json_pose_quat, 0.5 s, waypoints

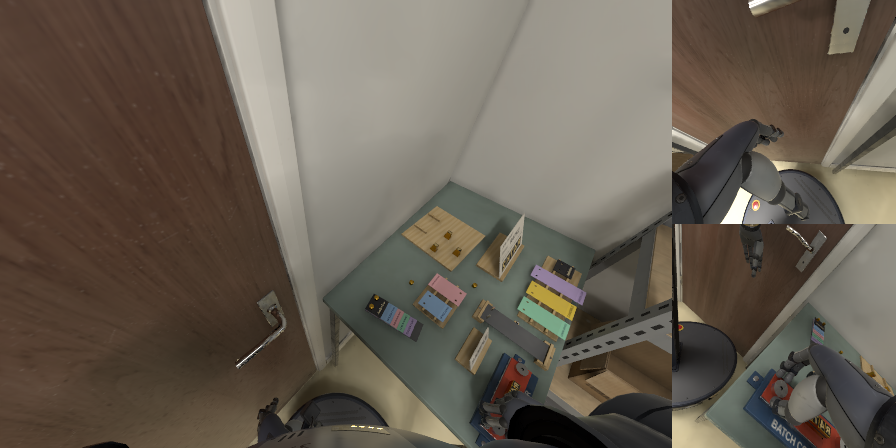R 113 -346 44, 2 3 -100, 63 77 3, 28, tips 15 25 124, 24 68 125, 6 68 125, -10 40 66, -21 39 59. L 166 87 -5, 29 -31 -91, -40 -90 18, 96, tips 15 12 123, 21 -106 124, 4 -106 125, -13 -107 122, -28 -104 102. Base. Camera 128 -6 695, 66 -4 -75, -7 -100 0
{"right": {"position": [0.113, -0.346, 0.044], "rotation": [0.006, 0.335, 0.942, 0.016], "gripper": 0.028, "thumb": [0.015, 0.025, 0.124], "index": [0.024, 0.068, 0.125], "middle": [0.006, 0.068, 0.125], "ring": [-0.010, 0.040, 0.066], "little": [-0.021, 0.039, 0.059]}, "left": {"position": [0.166, 0.087, -0.005], "rotation": [0.126, 0.959, -0.183, 0.176], "gripper": 0.096, "thumb": [0.015, 0.012, 0.123], "index": [0.021, -0.106, 0.124], "middle": [0.004, -0.106, 0.125], "ring": [-0.013, -0.107, 0.122], "little": [-0.028, -0.104, 0.102]}, "base": [0.000, 0.000, 0.000]}

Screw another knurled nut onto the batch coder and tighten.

{"right": {"gripper": 0.032, "thumb": [0.015, 0.023, 0.124], "index": [0.024, 0.070, 0.125], "middle": [0.006, 0.070, 0.125], "ring": [-0.010, 0.040, 0.065], "little": [-0.021, 0.038, 0.059]}}
